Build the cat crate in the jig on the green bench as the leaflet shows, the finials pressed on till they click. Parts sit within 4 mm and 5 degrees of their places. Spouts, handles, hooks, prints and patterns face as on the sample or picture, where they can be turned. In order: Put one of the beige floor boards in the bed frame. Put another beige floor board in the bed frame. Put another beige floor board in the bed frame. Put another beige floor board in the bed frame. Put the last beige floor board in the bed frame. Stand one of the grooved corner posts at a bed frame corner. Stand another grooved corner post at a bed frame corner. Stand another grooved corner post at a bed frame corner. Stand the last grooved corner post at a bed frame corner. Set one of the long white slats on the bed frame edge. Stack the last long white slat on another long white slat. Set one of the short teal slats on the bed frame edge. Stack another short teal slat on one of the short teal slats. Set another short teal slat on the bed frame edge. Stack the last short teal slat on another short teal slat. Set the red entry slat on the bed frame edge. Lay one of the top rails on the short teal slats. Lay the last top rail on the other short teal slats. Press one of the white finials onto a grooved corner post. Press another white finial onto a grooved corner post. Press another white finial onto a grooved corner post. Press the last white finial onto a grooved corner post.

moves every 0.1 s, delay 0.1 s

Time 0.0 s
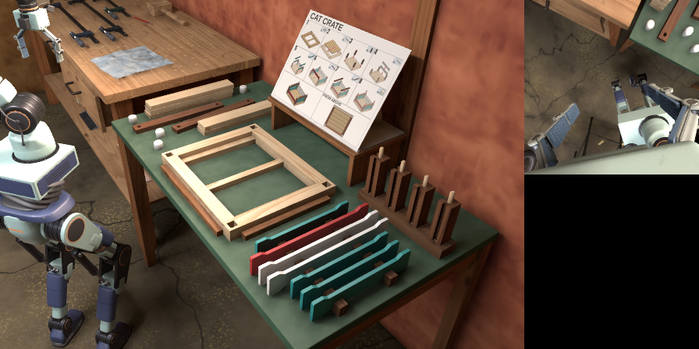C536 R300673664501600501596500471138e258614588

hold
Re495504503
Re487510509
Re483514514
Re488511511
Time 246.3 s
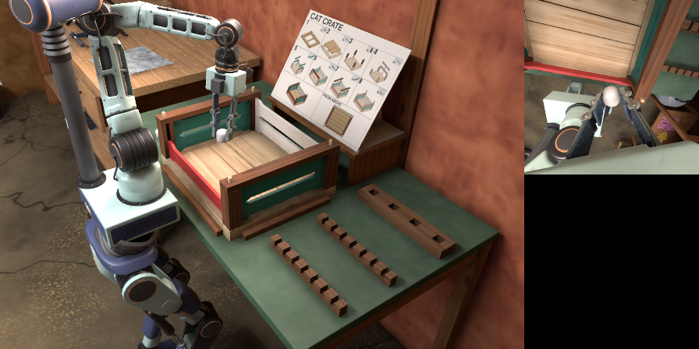C536 R474679539491599486587501450033e395606567

R510510447499496499500e524496496
R507517459e519497496
R504521474498498499500e513497495
R502519488e506498496
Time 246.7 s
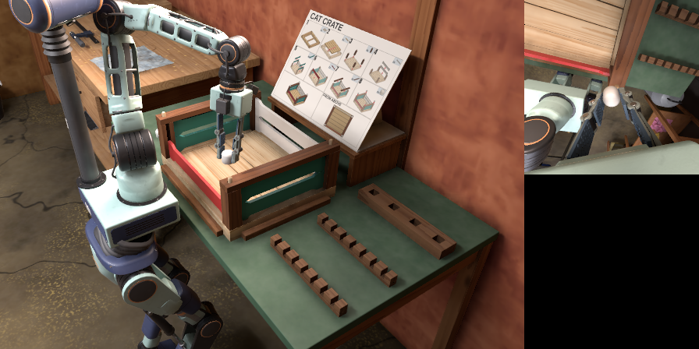C536 R479683517492599486589500454033e406603564

R500513496e502499499
R500507500e501500500
Re501500500
hold
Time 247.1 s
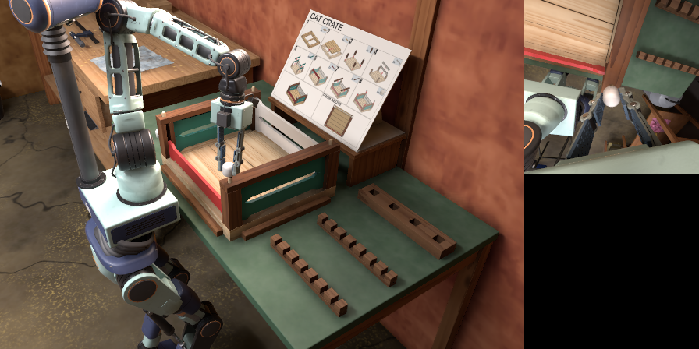C536 R479689514493598484589499455033e407603563

R500500500
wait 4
R500501499
R501503499e505501502
R502504499500500501500e506501503
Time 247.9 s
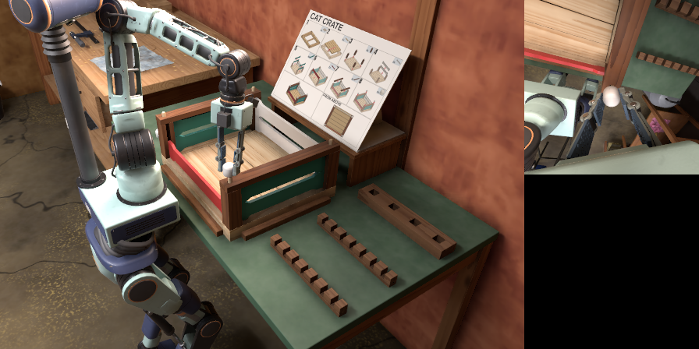C536 R479689514493598484589499455033e407603563

R501505500
R500505500
R500505500
R500505500
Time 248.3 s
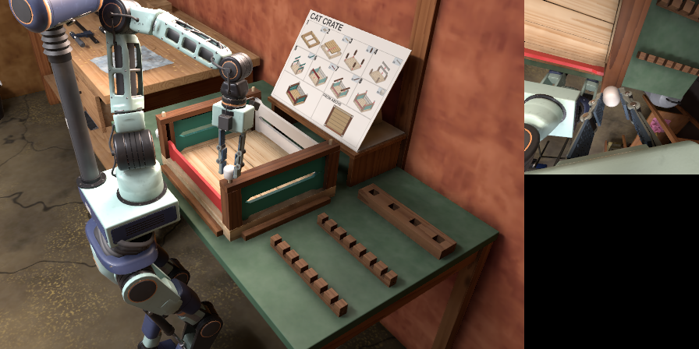C536 R480691514492598484589500455033e409603563

R500505500
R500505500
R500505500
R500504500
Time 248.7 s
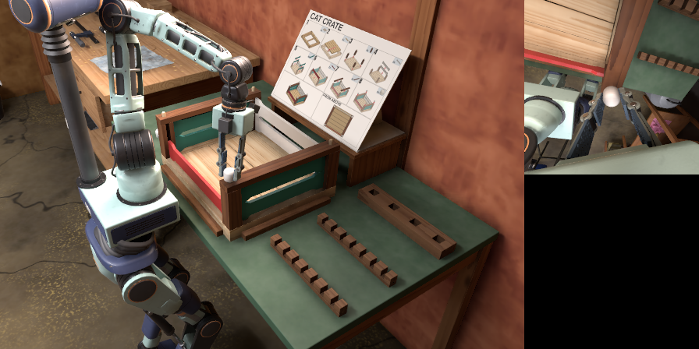C536 R480693514492598484589500455033e409602563

hold
hold
hold
R500505500
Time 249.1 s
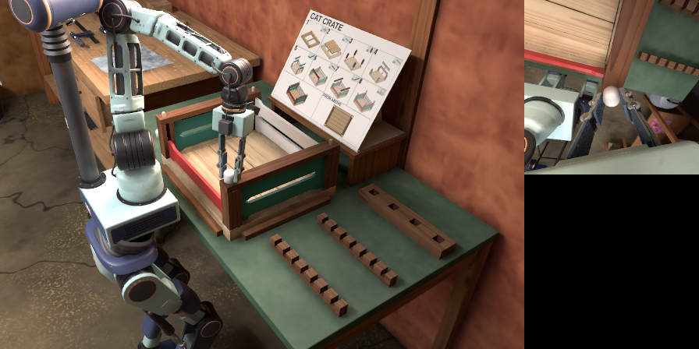C536 R480694514492598484589500455033e410602562

R499510500
R499512500e503500500
R499515500
R499514500
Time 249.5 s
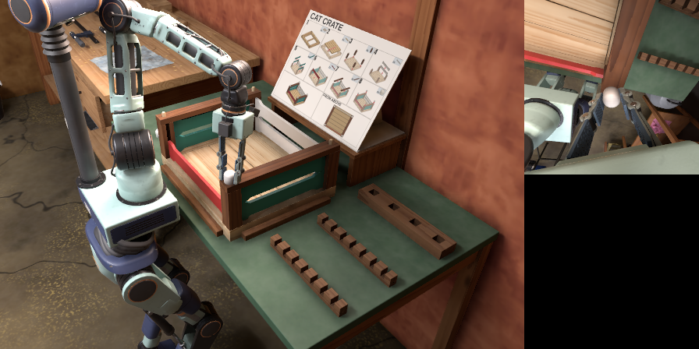C536 R480696514493598483589499455034e410602562

hold
hold
R499506500
R500501501500500500500
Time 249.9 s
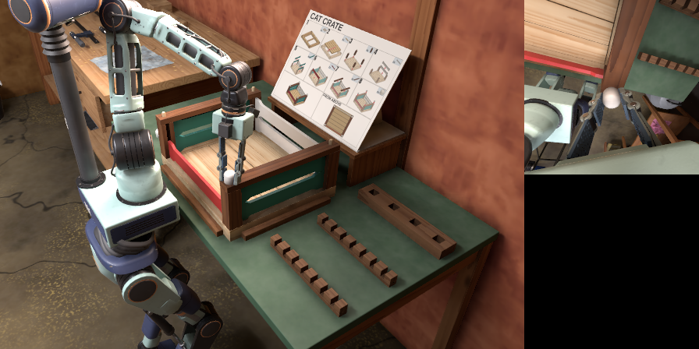C536 R480697514493598484590499455033e410602562

hold
hold
R500500500
hold
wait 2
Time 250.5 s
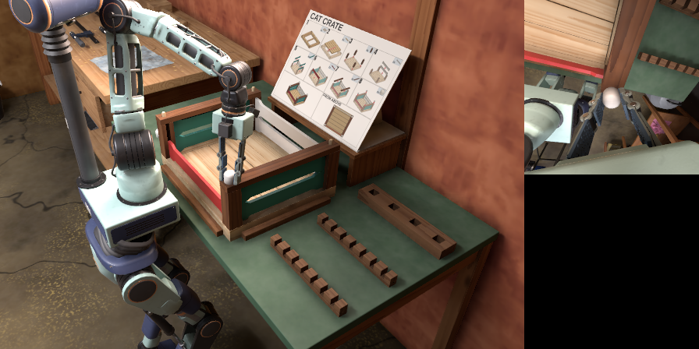C536 R480696514493598484590499455033e410602562

R500500500500500500510
hold
hold
hold
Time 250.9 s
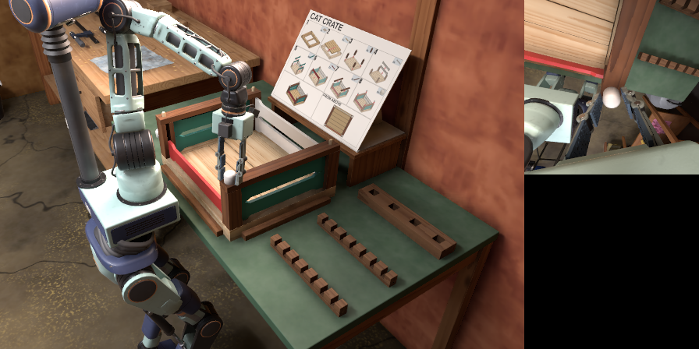C536 R480696514493598484590499455043e410602562

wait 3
R500498500
R500495500
R500495500
hold
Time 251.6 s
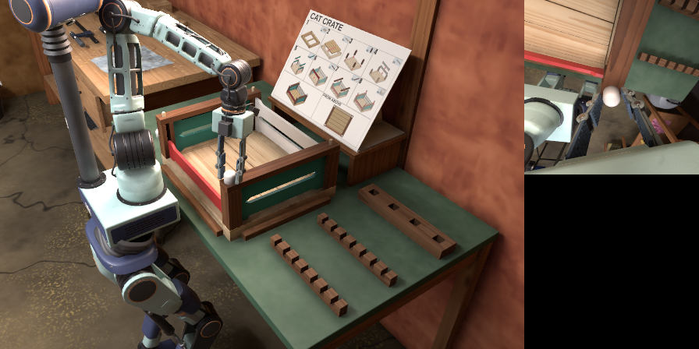C536 R480695514493598484590499455043e409602562

hold
R500500500500500500460
R500500500500500500460
R500500500500500500460
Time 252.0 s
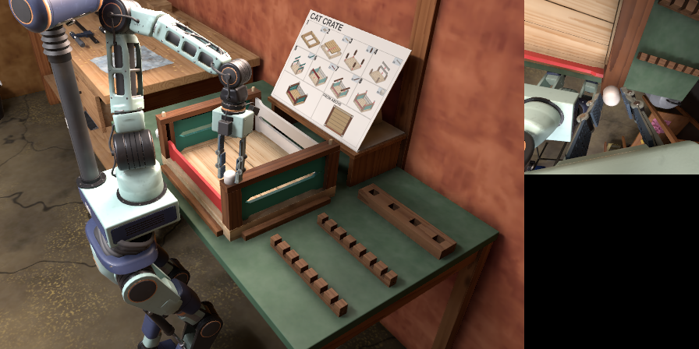C536 R480695514493598484590499455038e409602562

R500500500500500500490
R500500500500500500490
R500500500500500500490
hold
R500497500
R500492500
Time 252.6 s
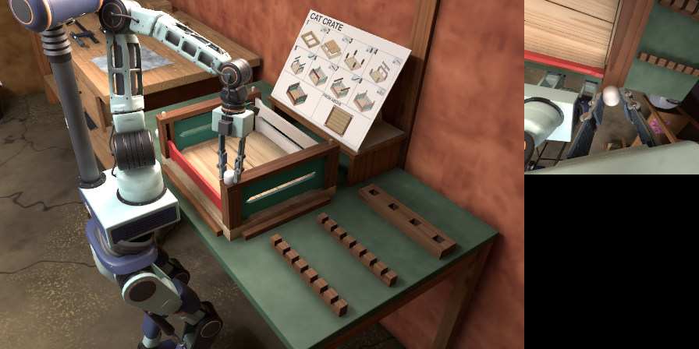C536 R480695514493598484590499456033e409602562

R500488500
R500488501
R501493500
hold
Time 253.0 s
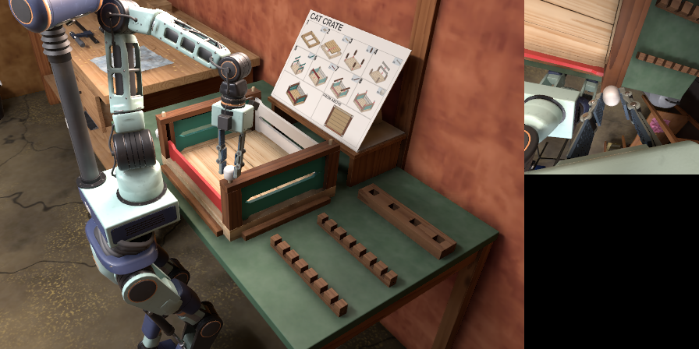C536 R480690514493598484590499456033e408603563

hold
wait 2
R500501500
R499503500500500501500
R499505500e504501500
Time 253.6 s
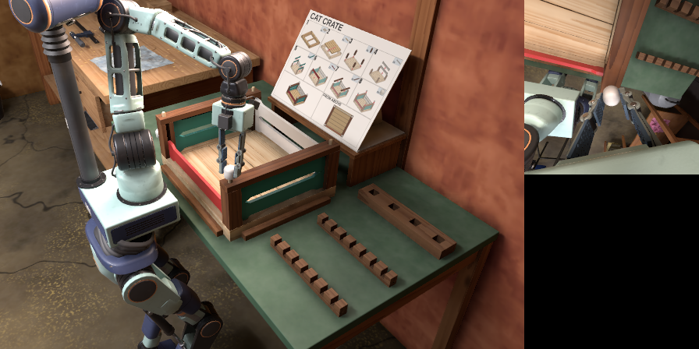C536 R480690514493598484590499455033e408603563

R500505500
R500505500
R500505500
R500505500
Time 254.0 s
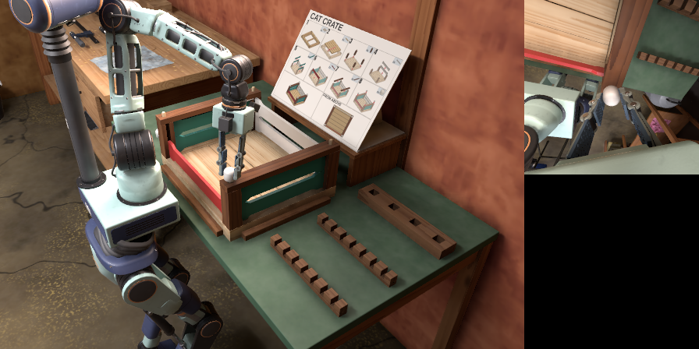C536 R480692514492598484590500455033e409603563

hold
hold
hold
R500503500
R500506500
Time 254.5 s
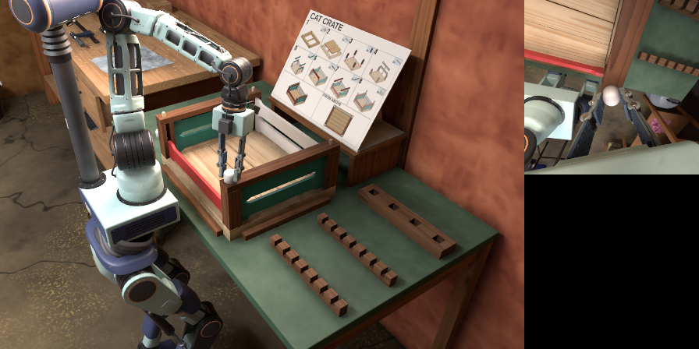C536 R480694514492598484590500455033e409603562

R500507500
R499508500
hold
hold
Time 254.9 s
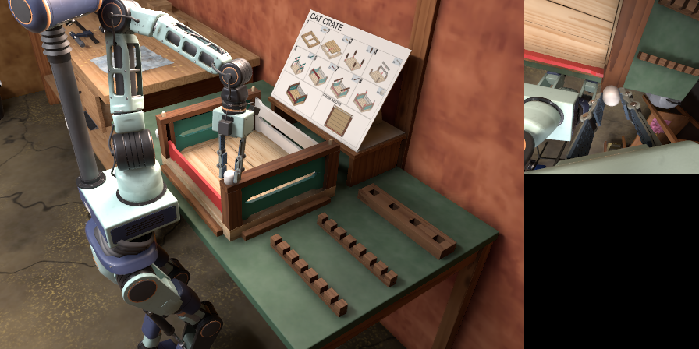C536 R480695514493598483590499456033e409602562

hold
R500505500
R500503500500500500500
hold
R500502500
hold
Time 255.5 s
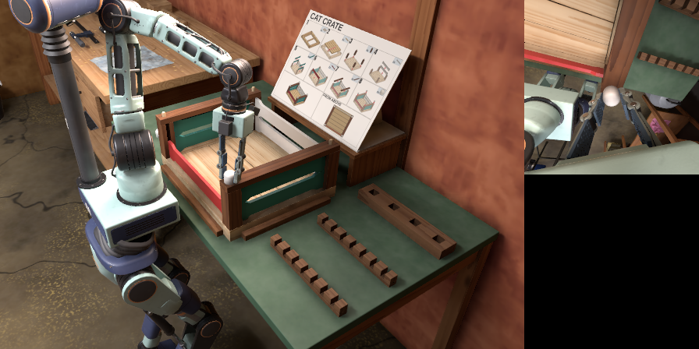C536 R480695514492598483590499456033e409602562

hold
R500500500
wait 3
R500500500500500500520
hold
hold
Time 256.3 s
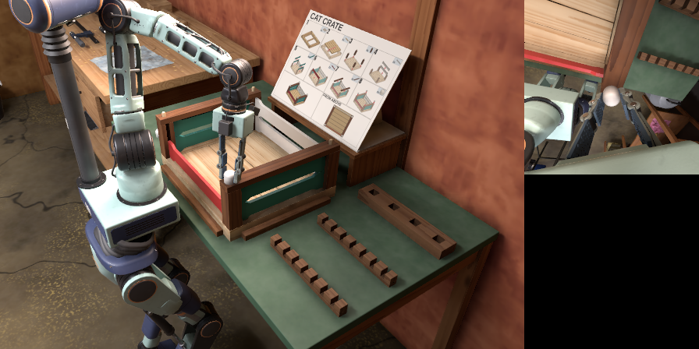C536 R480695514492598483590499456033e409602562

hold
hold
hold
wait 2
R500498500
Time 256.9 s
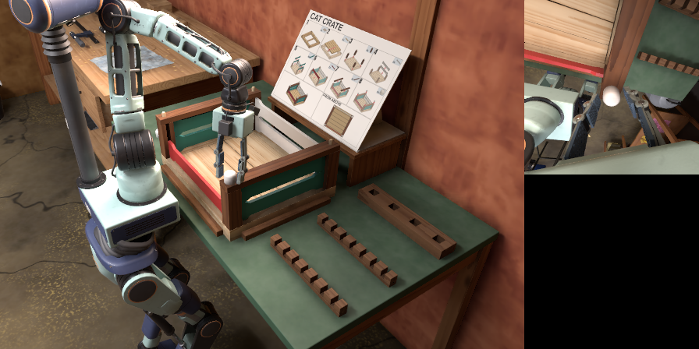C536 R480695514492598483590499456053e409602562

R500493500
R500485501
R499473503e495504508
R496468509e491506514
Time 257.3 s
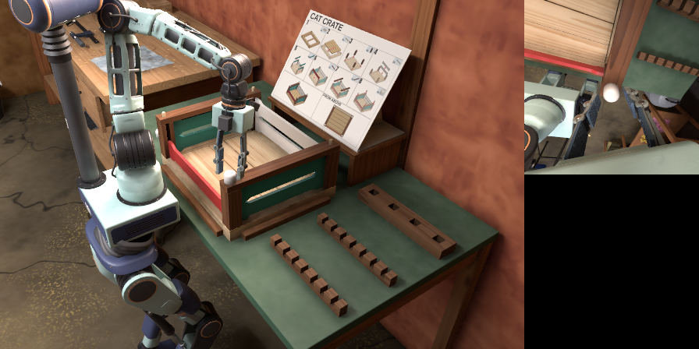C536 R480690514493598483590499456053e408603562

R490473521499499501500e484510520
R483482534e477515526
R477492545499499501500e470521531
R473498551499499501500e465524530
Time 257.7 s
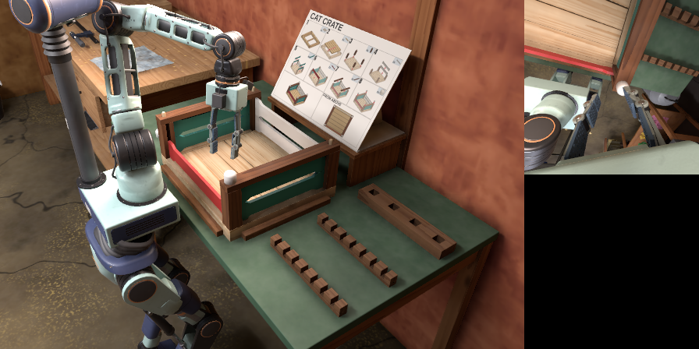C536 R474680525493598482590499457053e401607571

R471500553499498502500e464526526
R471501554499498502500e464527521
R472501553499499502500e466526516
R472501554499499502500e468525512
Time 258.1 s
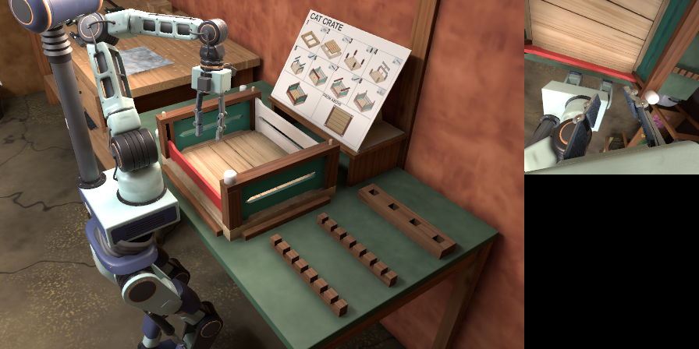C536 R462679548493598479591498459053e385619583

R472501554499499502500e471525510
R471500554499499502500e474524508
R472500555500498501500e475512496
R472501555500498501500e478493477
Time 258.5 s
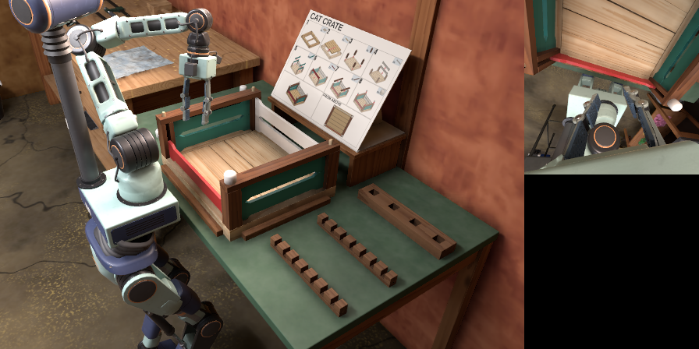C536 R449679571492597476592498461053e372631588

R471501554500499502500e486479465
R471500554500499502500e495478469
R471500555500498501500e503478475
R470501556500498501500e509481483
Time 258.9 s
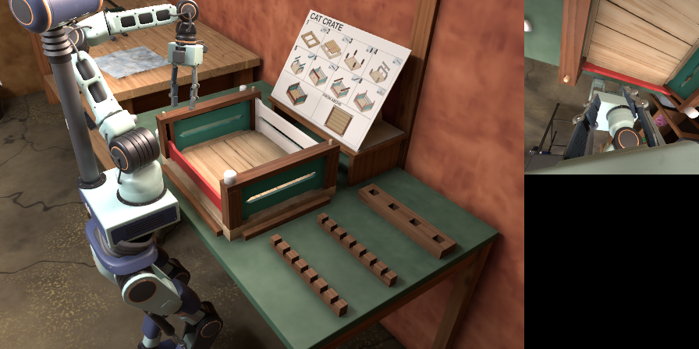C536 R437679594492596474593498464053e365626577

R471502555500498501500e513486494
R472508554500499502500e511497507
R471521555500499502500e508508518
R472533554500499501500e507513521
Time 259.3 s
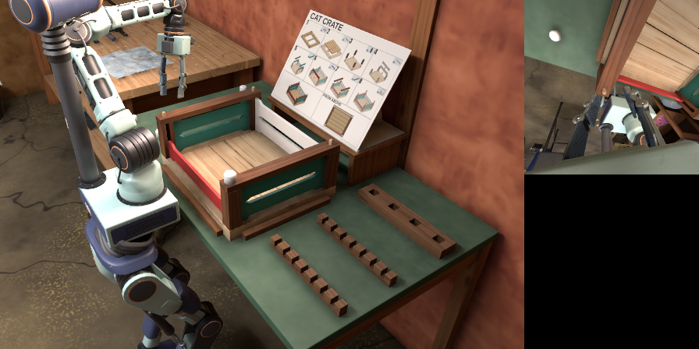C536 R424682618492595471594498467053e369622575

R471543555500499501500e504520527
R471548555500499501500e501530533
R471552555500499502500e502537535
R472552552501499502500
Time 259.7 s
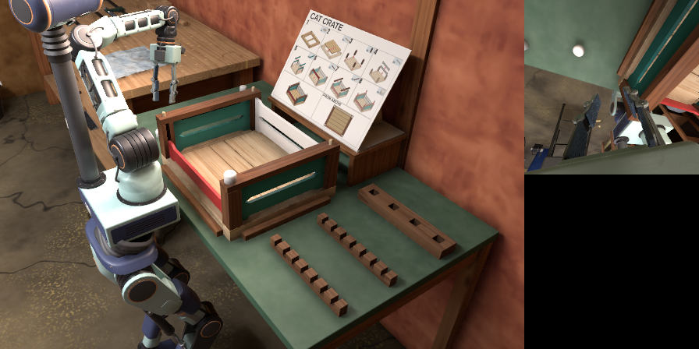C536 R411700641492594468595497469053e370632588

R475551547501499501500
R479550539501499501500
R487547526
R494541514
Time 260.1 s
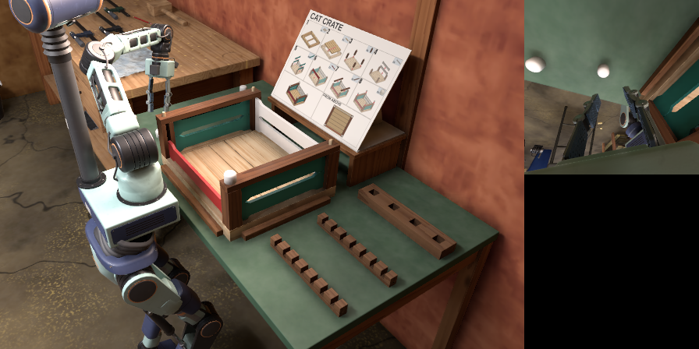C536 R401722659492594466596498471053e373649602

R497533506501501501500e503510506
R499524503e504502502
R500514501e502499500
R500506500
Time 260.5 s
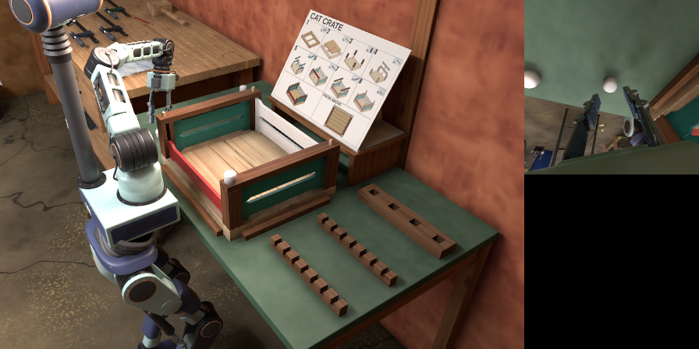C536 R400735662491594467596499471053e374655605

R500502500
hold
hold
hold
hold
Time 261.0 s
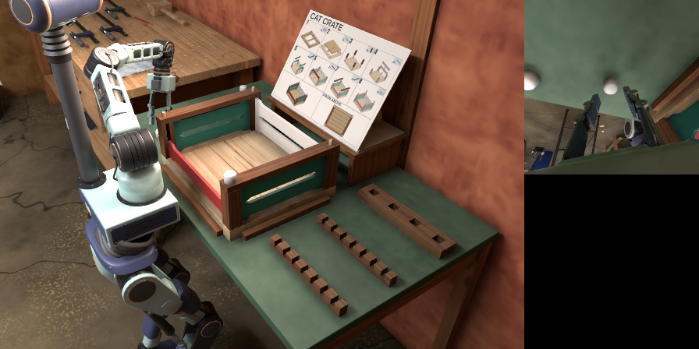C536 R400736662491594467596499471053e374655605

R499508499
R499516499500499499500
R499520499
R499519500500500500500
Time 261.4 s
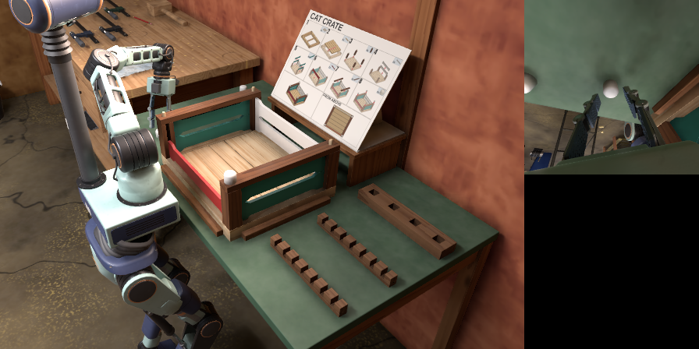C536 R400741662492594467596498471053e373657606

R500515500
R500509500
hold
R500501500
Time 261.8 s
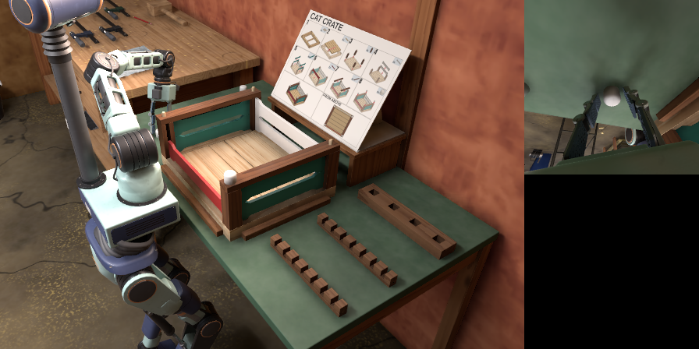C536 R400746661492594467596498471053e373660606

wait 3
R500500500500500500460
R500500500500500500460
R500500500500500500460
R500500500500500500460
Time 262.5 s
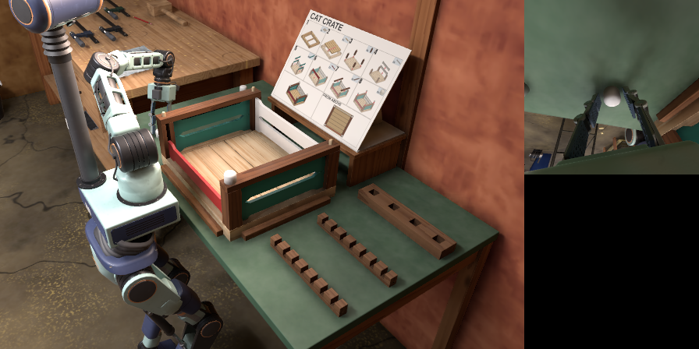C536 R400746662492594467596498471047e373660606

R500500500500500500465
hold
R500496500
R500489500
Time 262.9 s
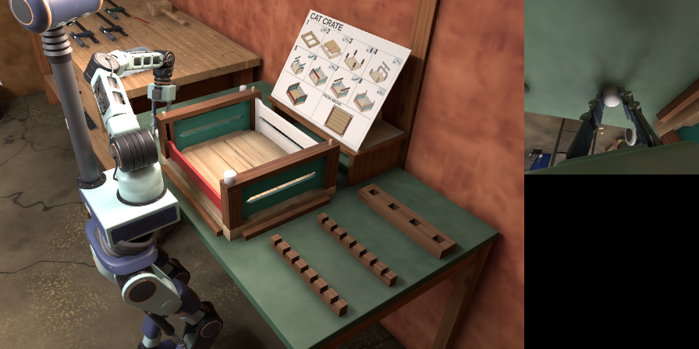C536 R400746662492594467596498471034e373660606

R500476500
R501462499
R508453495500498500500
R519448487500496500500
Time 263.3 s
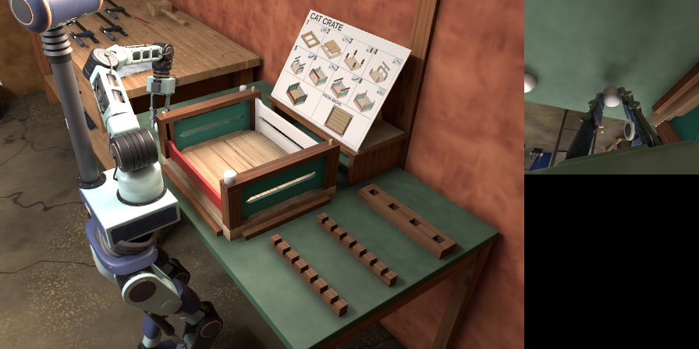C536 R400736661492594468596498471034e373655605

R532448479499495500500
R543448473499493500500
R550449469499492500500
R553447467499491500500
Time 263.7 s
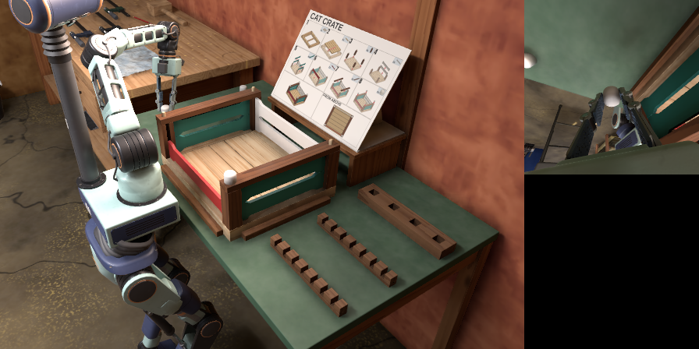C536 R413714653494594467598499478034e376641599

R552448467499491499500
R553447467499491499500
R553449466499491499500
R554452466499491499500
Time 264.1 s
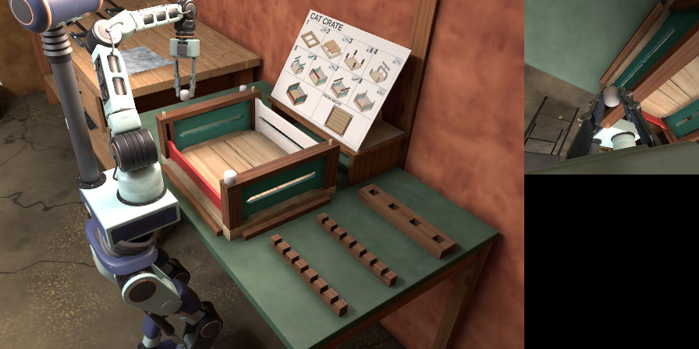C536 R435690639498594467600499491034e385628593

R553462467499491500500
R552477468499491500500
R553489467499491499500
R552496467500492499500
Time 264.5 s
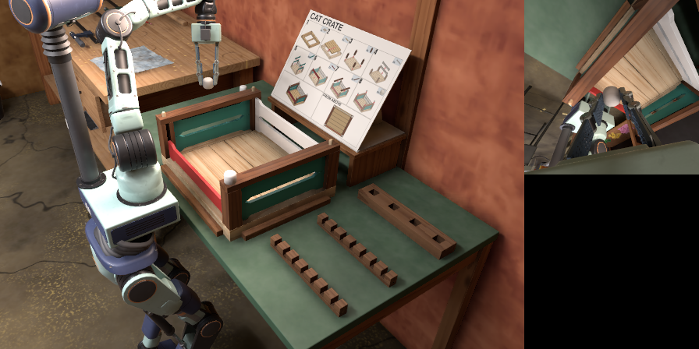C536 R458674624502594466600500504034e396619588

R552499467500492499500
R553500468500491499500
R552501468500491499500
R552501468500491499500
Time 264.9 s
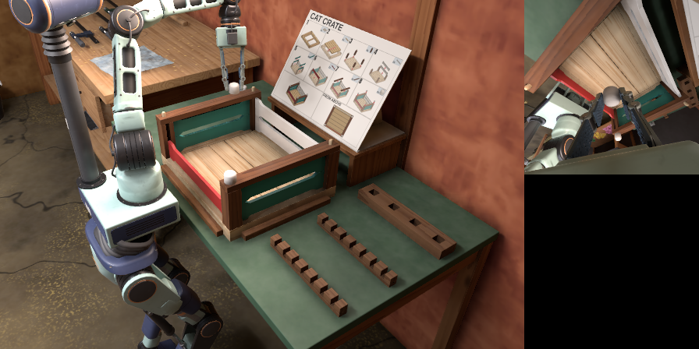C536 R481673610506594466599500517034e405616585

R553500468500491499500
R553500468500491498500
R553500468500491498500
R553500468500491499500
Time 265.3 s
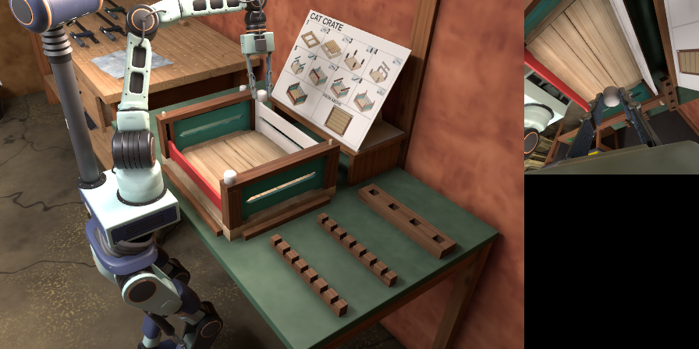C536 R505673596511594467596500530034e418615584

R553501468500492499500
R553501468501492499500
R553502468501491499500
R554504468500491499500e539507489
